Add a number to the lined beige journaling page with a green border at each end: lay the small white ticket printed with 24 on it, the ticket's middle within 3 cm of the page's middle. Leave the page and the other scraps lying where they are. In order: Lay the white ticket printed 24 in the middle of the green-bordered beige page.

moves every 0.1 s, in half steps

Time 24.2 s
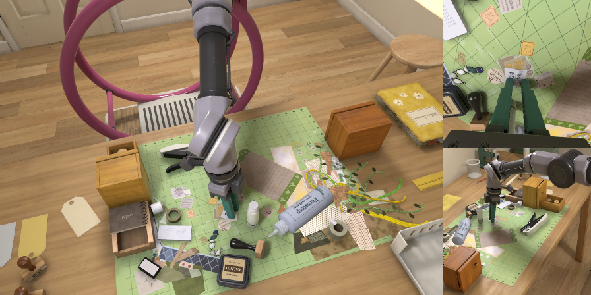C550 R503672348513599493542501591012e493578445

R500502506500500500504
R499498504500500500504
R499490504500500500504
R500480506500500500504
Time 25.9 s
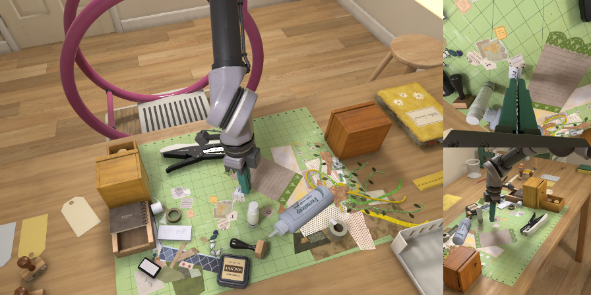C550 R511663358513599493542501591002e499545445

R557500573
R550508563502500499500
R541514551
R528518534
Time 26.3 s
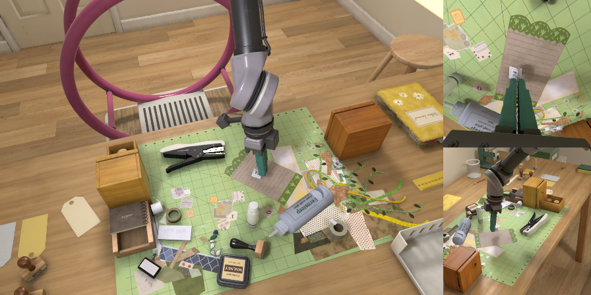C550 R522664371512599493542501591002e505536448

R515520519
R505520509
R501520504
R499518502
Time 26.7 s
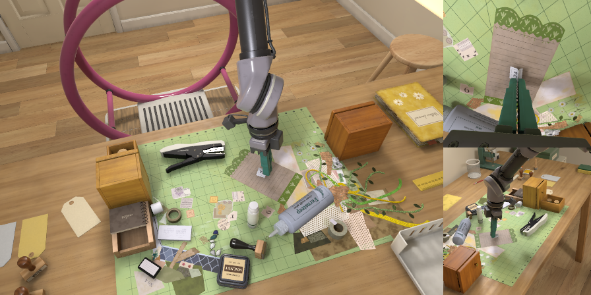C550 R525669375512599494542500591002e506537448

R498516501
R498514501
R498514501
R499516502
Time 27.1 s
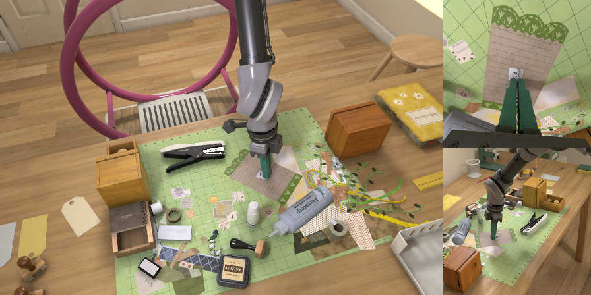C550 R525672375513599494542500591002e506540447

R499522502500500500523
R499524502
hold
hold
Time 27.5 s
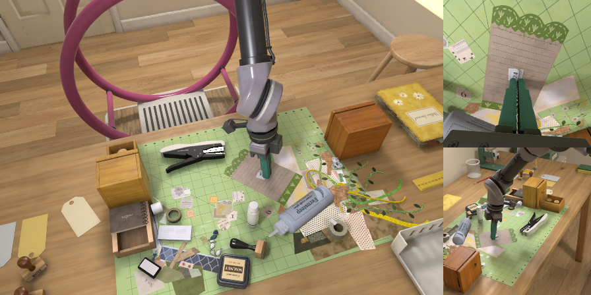C550 R525672375513599494542500591002e506541447

hold
hold
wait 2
R503514512
R503504512
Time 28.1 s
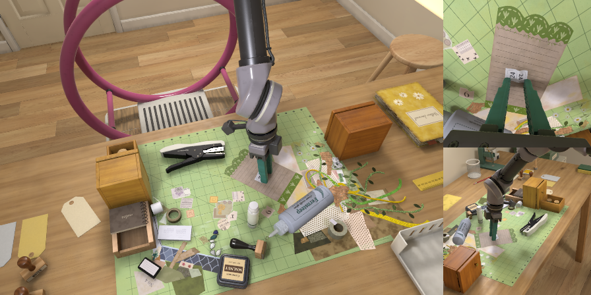C550 R525672374512599493542501591023e506541447

R503490510
R500474508
R498446507
R497424511
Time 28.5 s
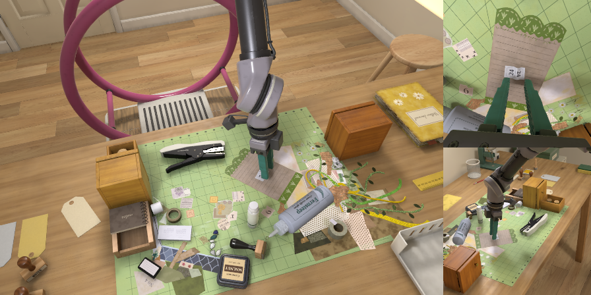C550 R525667375512599494542500591025e506536448

R495408518
R495406526
R492416531
R492434533
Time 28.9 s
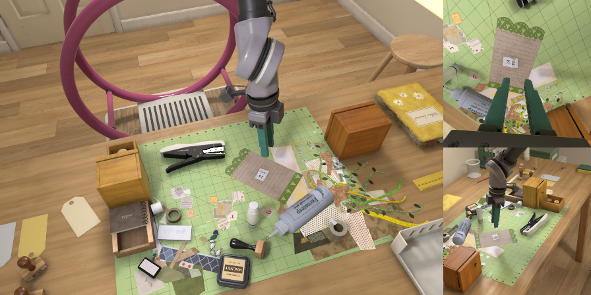C550 R524649380513599493542501591025e505519454

R494462522
hold
hold
hold
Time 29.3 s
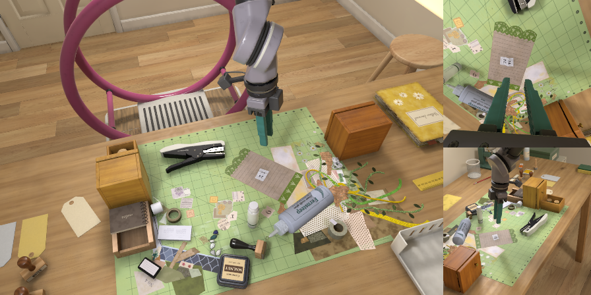C550 R524645382513599494542500591025e504514456

hold
hold
hold
hold
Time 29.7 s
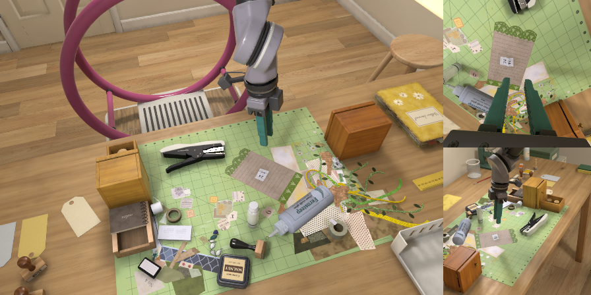C550 R524645382512599494542500591025e504514456

hold
hold
hold
hold
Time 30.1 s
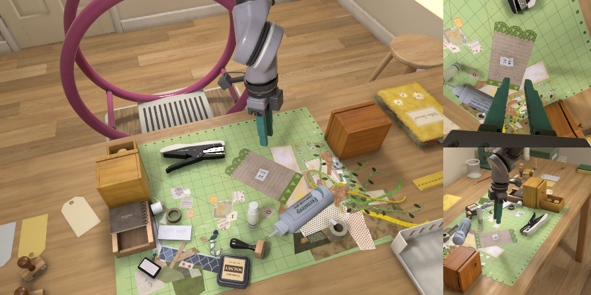C550 R524645382512599494542500591025e504514456

done
